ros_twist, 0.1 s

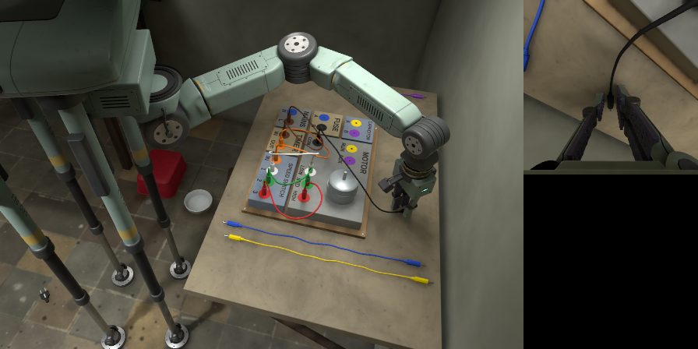R 804 -182 31, 10 2 -100, -27 96 -1, 20. Base. Camera 405 -749 845, 5 65 -76, 100 -8 0

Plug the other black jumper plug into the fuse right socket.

twist: {linear: {x: 0.005, y: 0.005, z: -0.023}, angular: {x: 0.00, y: 0.00, z: 0.00}}
gripper: {position: 0.020}
cmd_vel: {linear: {x: 0.000, y: 0.000}, angular: {z: 0.00}}
